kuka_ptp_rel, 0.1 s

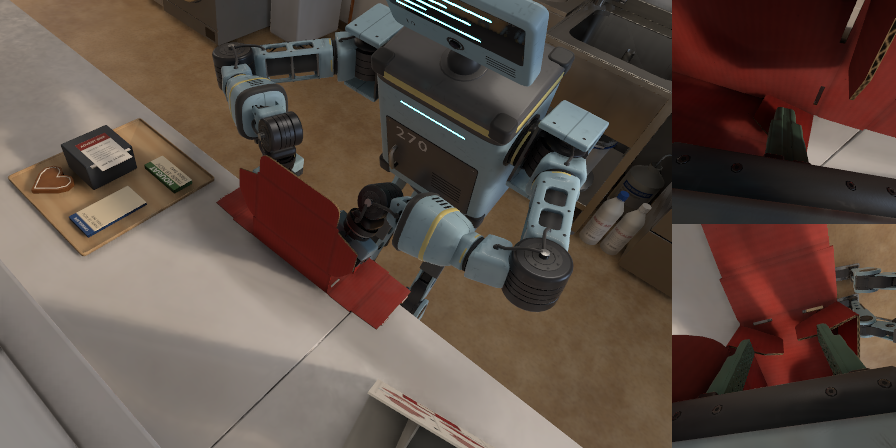R joints 101 44 -76 116 85 -99 -18, 434 -183 72, 0 -1 -100, -100 1 0, 73. L joints 113 23 -100 115 61 -71 97, 471 6 44, 40 -21 -89, 7 98 -20, 0. Torso joints 443. Base. Camera 991 341 890, -56 -35 -75, -65 75 13

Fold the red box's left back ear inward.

R: GRIP(73.5)
L: PTP_REL {A1 0.13, A2 0.19, A3 0.17, A4 0.43, A5 0.12, A6 -0.25, A7 0.13}
